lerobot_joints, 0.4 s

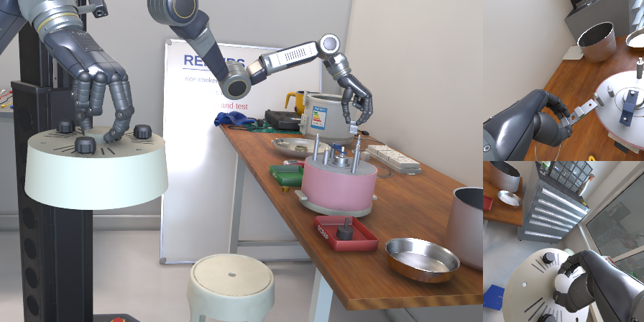R joints 69 43 -54 127 46 -103 12, 408 -267 306, 0 0 -100, 99 15 0, 32, tips 15 23 124, 24 69 125, 6 71 125, -10 43 56, -22 42 51. L joints 76 53 -32 64 45 -78 -28, 442 640 228, 0 0 -100, -96 -27 0, 15, tips 15 -32 124, 24 -61 125, 6 -64 126, -10 -42 56, -22 -42 51. Torso joints 638. Base. Camera 927 -674 460, -53 80 -28, 81 58 9
{"right_j1.pos": 68.7, "right_j2.pos": 42.6, "right_j3.pos": -54.0, "right_j4.pos": 126.6, "right_j5.pos": 46.2, "right_j6.pos": -103.4, "right_j7.pos": 11.9, "right_grip.pos": 33, "right_thumb_x.pos": 14.9, "right_thumb_y.pos": 23.2, "right_thumb_z.pos": 124.3, "right_index_x.pos": 23.9, "right_index_y.pos": 69.1, "right_index_z.pos": 124.9, "right_middle_x.pos": 6.4, "right_middle_y.pos": 70.7, "right_middle_z.pos": 125.0, "right_ring_x.pos": -10.0, "right_ring_y.pos": 43.0, "right_ring_z.pos": 55.7, "right_little_x.pos": -21.8, "right_little_y.pos": 41.6, "right_little_z.pos": 50.9, "left_j1.pos": 75.7, "left_j2.pos": 53.1, "left_j3.pos": -32.0, "left_j4.pos": 64.3, "left_j5.pos": 44.5, "left_j6.pos": -77.7, "left_j7.pos": -28.0, "left_grip.pos": 16, "left_thumb_x.pos": 15.4, "left_thumb_y.pos": -32.3, "left_thumb_z.pos": 124.1, "left_index_x.pos": 23.6, "left_index_y.pos": -61.3, "left_index_z.pos": 125.2, "left_middle_x.pos": 5.8, "left_middle_y.pos": -63.5, "left_middle_z.pos": 125.6, "left_ring_x.pos": -10.0, "left_ring_y.pos": -41.7, "left_ring_z.pos": 56.3, "left_little_x.pos": -21.7, "left_little_y.pos": -42.1, "left_little_z.pos": 50.9, "t1.pos": 637.8, "forward.pos": 0.0, "left.pos": 0.0, "turn_left.pos": 0.0}

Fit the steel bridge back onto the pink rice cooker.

{"right_j1.pos": 68.7, "right_j2.pos": 42.7, "right_j3.pos": -53.9, "right_j4.pos": 126.6, "right_j5.pos": 46.3, "right_j6.pos": -103.5, "right_j7.pos": 11.9, "right_grip.pos": 17, "right_thumb_x.pos": 17.0, "right_thumb_y.pos": 51.2, "right_thumb_z.pos": 115.3, "right_index_x.pos": 21.2, "right_index_y.pos": 56.9, "right_index_z.pos": 121.9, "right_middle_x.pos": 6.1, "right_middle_y.pos": 57.6, "right_middle_z.pos": 120.1, "right_ring_x.pos": -10.4, "right_ring_y.pos": 42.6, "right_ring_z.pos": 55.7, "right_little_x.pos": -21.1, "right_little_y.pos": 40.7, "right_little_z.pos": 51.6, "left_j1.pos": 68.8, "left_j2.pos": 55.9, "left_j3.pos": -33.3, "left_j4.pos": 59.8, "left_j5.pos": 61.7, "left_j6.pos": -90.4, "left_j7.pos": -58.8, "left_grip.pos": 0, "left_thumb_x.pos": 15.5, "left_thumb_y.pos": -43.7, "left_thumb_z.pos": 120.9, "left_index_x.pos": 22.7, "left_index_y.pos": -56.5, "left_index_z.pos": 123.8, "left_middle_x.pos": 5.7, "left_middle_y.pos": -56.4, "left_middle_z.pos": 123.1, "left_ring_x.pos": -10.0, "left_ring_y.pos": -43.7, "left_ring_z.pos": 55.3, "left_little_x.pos": -21.4, "left_little_y.pos": -42.1, "left_little_z.pos": 50.8, "t1.pos": 637.9, "forward.pos": 0.0, "left.pos": 0.0, "turn_left.pos": 0.0}
